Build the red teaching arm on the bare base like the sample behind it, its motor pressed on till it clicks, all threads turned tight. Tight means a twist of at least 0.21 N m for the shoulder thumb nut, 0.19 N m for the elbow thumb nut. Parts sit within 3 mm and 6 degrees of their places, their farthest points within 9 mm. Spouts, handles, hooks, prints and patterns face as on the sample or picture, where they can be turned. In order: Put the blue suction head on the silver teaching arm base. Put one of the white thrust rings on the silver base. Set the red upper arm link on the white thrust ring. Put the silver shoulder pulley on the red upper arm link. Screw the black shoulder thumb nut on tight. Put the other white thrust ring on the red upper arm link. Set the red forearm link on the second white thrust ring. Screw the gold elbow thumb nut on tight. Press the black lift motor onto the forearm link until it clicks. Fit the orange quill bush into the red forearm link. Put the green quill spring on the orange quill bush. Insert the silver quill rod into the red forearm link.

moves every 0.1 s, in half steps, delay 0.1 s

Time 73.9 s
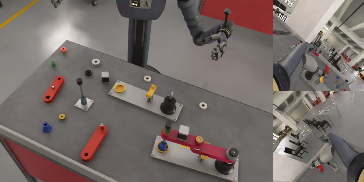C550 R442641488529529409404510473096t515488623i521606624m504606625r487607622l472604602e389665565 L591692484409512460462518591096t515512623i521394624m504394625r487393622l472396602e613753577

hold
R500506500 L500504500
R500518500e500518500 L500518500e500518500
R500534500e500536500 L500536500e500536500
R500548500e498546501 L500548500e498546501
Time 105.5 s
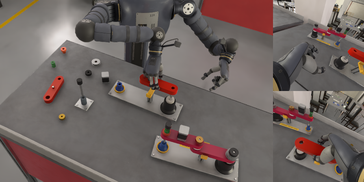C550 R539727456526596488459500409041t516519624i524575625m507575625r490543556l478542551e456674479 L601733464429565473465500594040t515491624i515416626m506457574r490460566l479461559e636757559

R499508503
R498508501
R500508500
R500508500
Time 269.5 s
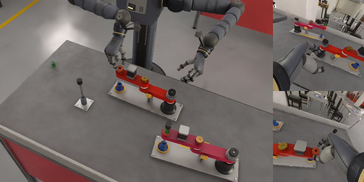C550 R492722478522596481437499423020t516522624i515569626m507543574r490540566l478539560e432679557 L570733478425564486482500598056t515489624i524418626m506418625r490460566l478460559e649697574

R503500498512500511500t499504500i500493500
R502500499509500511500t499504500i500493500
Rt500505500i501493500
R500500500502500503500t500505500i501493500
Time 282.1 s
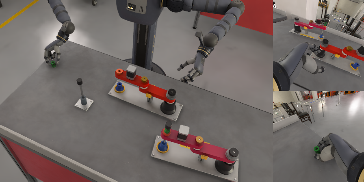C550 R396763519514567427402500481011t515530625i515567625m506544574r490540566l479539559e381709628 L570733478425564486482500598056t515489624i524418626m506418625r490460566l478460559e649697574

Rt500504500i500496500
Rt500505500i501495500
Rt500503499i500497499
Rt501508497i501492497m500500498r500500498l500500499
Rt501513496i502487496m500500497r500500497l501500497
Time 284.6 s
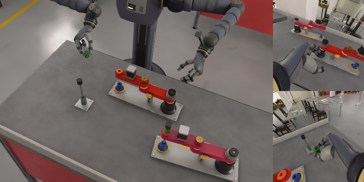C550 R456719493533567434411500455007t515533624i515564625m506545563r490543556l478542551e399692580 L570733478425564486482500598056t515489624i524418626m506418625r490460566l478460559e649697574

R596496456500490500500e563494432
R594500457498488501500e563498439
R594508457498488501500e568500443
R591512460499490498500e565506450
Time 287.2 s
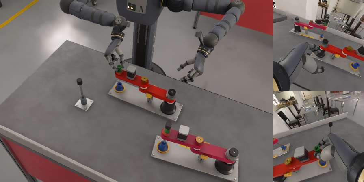C550 R492725478543566439419500442011t515530624i515567625m506545563r490543556l478542551e421695560 L570733478425564486482500598056t515489624i524418626m506418625r490460566l478460559e649697574

Rt500489500i500508500m500499505r500498504l501498503
Rt500496500i500501500m500500506r500499503l500499503
R495486503501500502500t500491500i500506500m500500506r500498506l500498505
R491468508505500504500m500500506l500499503
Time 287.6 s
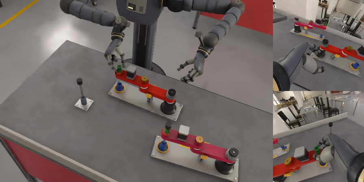C550 R492725478543566439419500442020t515523624i515571625m506544568r490542559l478541554e421695560 L570733478425564486482500598056t515489624i524418626m506418625r490460566l478460559e649697574

R483452511509498506500m500499504r500500504
R474446508513496508500m500499504r500500502l501500502e492454513
R455450494514496510500r500500502
R440462477514496510500r500500502
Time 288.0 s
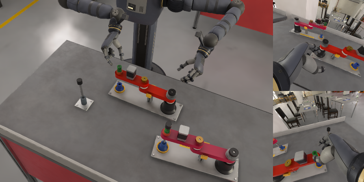C550 R485713479540574446420500440028t515517624i515576625m506543574r490541564l479539558e418686563 L570733478425564486482500598056t515489624i524418626m506418625r490460566l478460559e649697574

R424476461515496512500r500500502l500500502
R410488451518496512500
R406498444518496512500r500499501e494492506
R407506442516496513500e505496497
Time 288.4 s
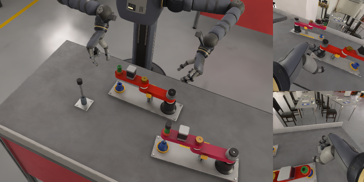C550 R469710471536582456422501438028t515517624i515577625m506543574r490541566l478539559e416684565 L570733478425564486482500598056t515489624i524418626m506418625r490460566l478460559e649697574

R411514441514496515500e514504488
R416522441514496515500e524506482
R432526451513496513500
R458526468509498511500
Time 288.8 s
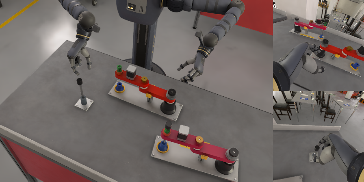C550 R448715457527591469424500435028t515517624i515577625m506543574r490540566l478539559e420684562 L570733478425564486482500598056t515489624i524418626m506418625r490460566l478460559e649697574

R482522483506498506500
R495516492502500503500
hold
R500502500
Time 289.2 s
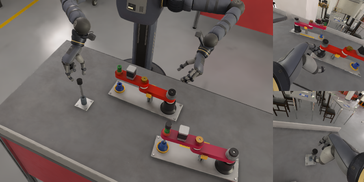C550 R445719455525593471424500435028t515517624i515577625m506543574r490540566l478539559e423686560 L570733478425564486482500598056t515489624i524418626m506418625r490460566l478460559e649697574

R501500502500500500500
hold
R500500500t500501500i500499500
R502510499t500505500i500496500
R505526497499500496500
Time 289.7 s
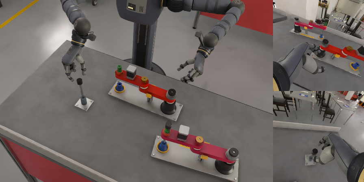C550 R446719455525593471424500435026t515519624i515575625m506543574r490540566l478539559e423687560 L570733478425564486482500598056t515489624i524418626m506418625r490460566l478460559e649697574

R504532495i500496500
R502526496498500497500t500503500i500496500
R502516499t500503500i500496500
R500510500t500503500i500496500
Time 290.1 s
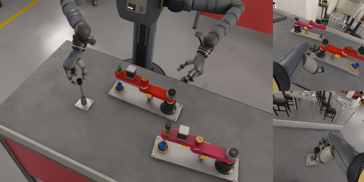C550 R447725454527592471424501435019t515523624i515570625m506543574r490540566l478539559e422690560 L570733478425564486482500598056t515489624i524418626m506418625r490460566l478460559e649697574

Rt500503500i500496500
Rt500503500i500496500
Rt500503500i500496500
Rt500504500i500496500
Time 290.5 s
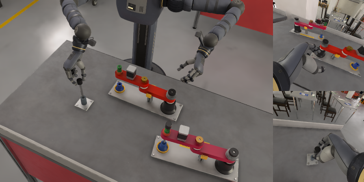C550 R446726454527592471424501435014t515526624i515566625m506543574r490540566l478539559e422690560 L570733478425564486482500598056t515489624i524418626m506418625r490460566l478460559e649697574

Rt500504500i500496500
Rt500509498i501490498m500500499r500500499
Rt502524491i504476490m500500497r500500497l501500498
Rt505537483i507464481
Rt505538482i507464480m500500497r500500497l501500497
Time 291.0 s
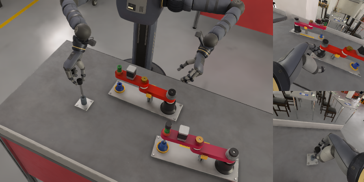C550 R446726454527592471424501435010t515529624i515563625m506543572r490540564l479539558e422690560 L570733478425564486482500598056t515489624i524418626m506418625r490460566l478460559e649697574

Rt506539481i508463480m500500497r500500497
Rm500500497r500500497l500500498
Rm500500497r500500497l500500498
Rm500500497r500500497l500500498
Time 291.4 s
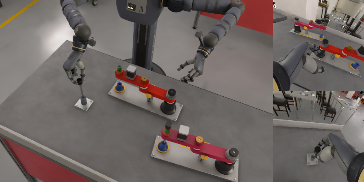C550 R446726454527592471424501435009t515530624i515563625m507544569r490540561l479540555e422690560 L570733478425564486482500598056t515489624i524418626m506418625r490460566l478460559e649697574

R501498502
Rm500500497r500501498l500501498
hold
hold
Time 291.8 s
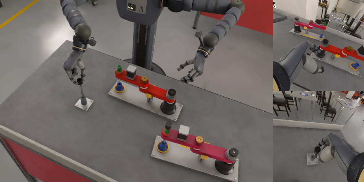C550 R447726454527592471424501435009t515530624i515563625m507544565r490540558l479540553e422690560 L570733478425564486482500598056t515489624i524418626m506418625r490460566l478460559e649697574

R498478501m500501498r500501499l500501498
R500454500
R500430500e513464501
R501412502r499501499e519454500
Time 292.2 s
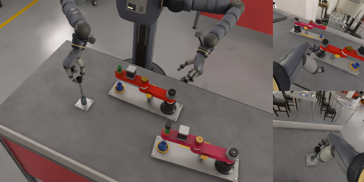C550 R447719454527592471424502435009t515530624i515563625m507545563r490541557l478541551e424686560 L570733478425564486482500598056t515489624i524418626m506418625r490460566l478460559e649697574

R508400504500496500500e523450499
R514398507500494500500e528450499
R526400514501494502500e532450501
R539406520501494502500e533452502
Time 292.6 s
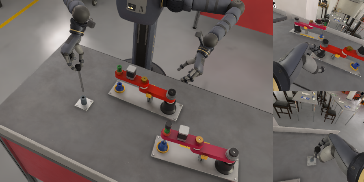C550 R449698455528592471426501432009t515530624i515563625m507545563r490542556l478541551e430675560 L570733478425564486482500598056t515489624i524418626m506418625r490460566l478460559e649697574

R554416527501494502500e530454506
R562426533501494502500
R573438538500492500500
R580450541500492500500
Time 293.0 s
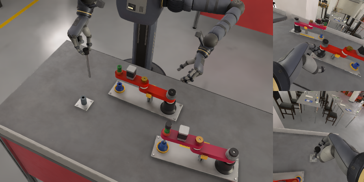C550 R461680461528592473430501429009t515530624i515563625m507545563r490542556l478541551e435666561 L570733478425564487482500598056t515489624i524418626m506418625r490460566l478460559e649697574

R586466544501494502500
R589480544501494502500
R587496546501492502500
R580508541500492500500e509490503
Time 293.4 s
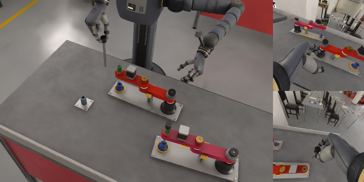C550 R480674471529593475433501425009t515530624i515563625m507545563r490542556l478541551e439662562 L570733478425564486482500598056t515489624i524418626m506418625r490460566l478460559e649697574

R556518530500494500500
R531522518
R513518508
R504512502500498500500
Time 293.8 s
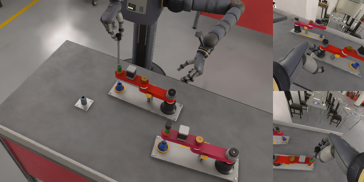C550 R491678477529593476436500423009t515530624i515563625m507545563r490542556l478541551e440662562 L570733478425564486482500598056t515489624i524418626m506418625r490460566l478460559e649697574

hold
hold
hold
R498500501
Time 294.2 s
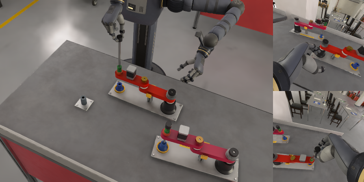C550 R492679477529593476437500423009t515530624i515563625m507545563r490542556l478541551e439662562 L570733478425564486482500598056t515489624i524418626m506418625r490460566l478460559e649697574

R498504501
R498506501
R498504501499500498500
R498506501
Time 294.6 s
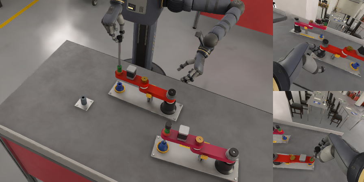C550 R491680477529593476437500423009t515530624i515563625m507545563r490542556l478541551e438663562 L570733478425564486482500598056t515489624i524418626m506418625r490460566l478460559e649697574

R498508501
R500510500
R501510502
R501510502
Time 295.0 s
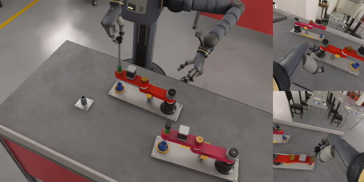C550 R491682477530592476437500423009t515530624i515563625m507545563r490542556l478541551e437664561 L570733478425564486482500598056t515489624i524418626m506418625r490460566l478460559e649697574

R500510500
R500510500
R498510501
R498510501
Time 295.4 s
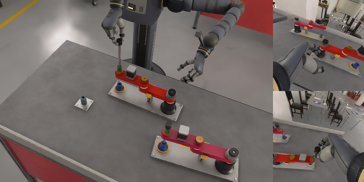C550 R491684477530592476437500423009t515530624i515563625m507545563r490542556l478541551e436666561 L570733478425564486482500598056t515489624i524418626m506418625r490460566l478460559e649697574

R500510500
R500510500
R500510500
R498510501
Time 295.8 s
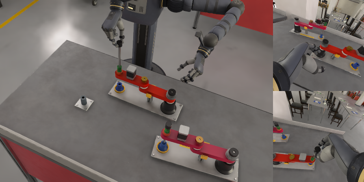C550 R491687477530592476437500423009t515530624i515563625m507545563r490542556l478541551e436667561 L570733478425564486482500598056t515489624i524418626m506418625r490460566l478460559e649697574

R499510503
R501510502
R500510500
R500506500
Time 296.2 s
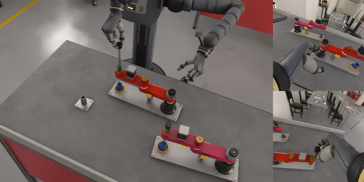C550 R491689477530592476437500423009t515530624i515563625m507545563r490542556l478541551e435668561 L570733478425564486482500598056t515489624i524418626m506418625r490460566l478460559e649697574

hold
hold
hold
hold
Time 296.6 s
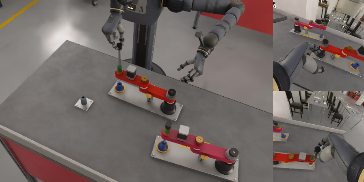C550 R491690477530592476437500423009t515530624i515563625m507545563r490542556l478541551e435668560 L570733478425564486482500598056t515489624i524418626m506418625r490460566l478460559e649697574

hold
hold
hold
hold
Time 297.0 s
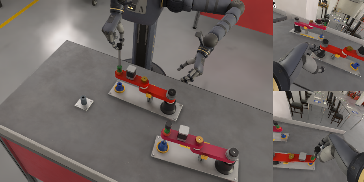C550 R491690477530592476437500423009t515530624i515563625m507545563r490542556l478541551e435668560 L570733478425564486482500598056t515489624i524418626m506418625r490460566l478460559e649697574

hold
hold
hold
hold
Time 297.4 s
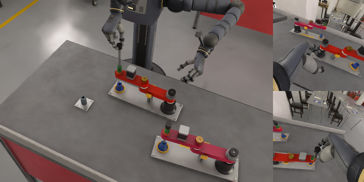C550 R491690477530592476437500423009t515530624i515563625m507545563r490542556l478541551e435668560 L570733478425564486482500598056t515489624i524418626m506418625r490460566l478460559e649697574

hold
hold
R500530500e492510498
R500558500e487522494
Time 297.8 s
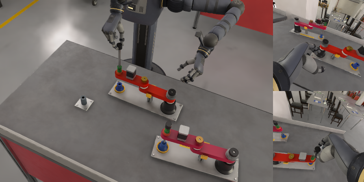C550 R492692477530592476437500423009t515530624i515563625m507545563r490542556l478541551e434669560 L570733478425564486482500598056t515489624i524418626m506418625r490460566l478460559e649697574

R499570498e486530493
R499566498e487528494
R499560498
R500550500
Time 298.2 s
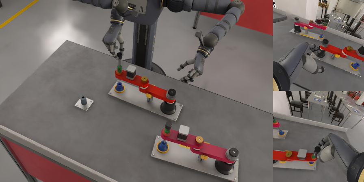C550 R491706476530592476437500423009t515530624i515563625m507545563r490542556l478541551e432674559 L570733478425564487482500598056t515489624i524418626m506418625r490460566l478460559e649697574

R499538503
R499526503
R501520502
R501516502
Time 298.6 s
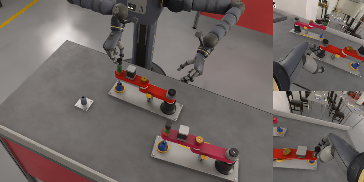C550 R492714477530592476437500423009t515530624i515563625m507545563r490542556l478541551e430679558 L570733478425564486482500598056t515489624i524418626m506418625r490460566l478460559e649697574

R499516503
R501518504
R499518503
R500516500
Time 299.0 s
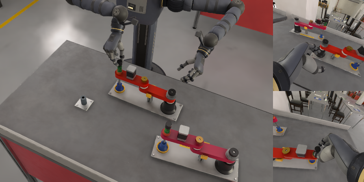C550 R492716477530592475437500423009t515530624i515563625m507545563r490542556l478541551e430680558 L570733478425564486482500598056t515489624i524418626m506418625r490460566l478460559e649697574

hold
hold
hold
R501512502
R501518502
